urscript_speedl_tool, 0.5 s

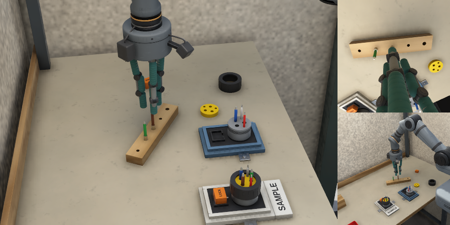R -66 722 1038, -1 100 1, -26 -1 97, 24. Camera 1677, -2 59 81, 100 4 0

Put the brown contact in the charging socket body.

speedl(in_tool([0.001, 0.000, 0.061, 0.02, 0.00, 0.00]), a=5)
rq_move(255)
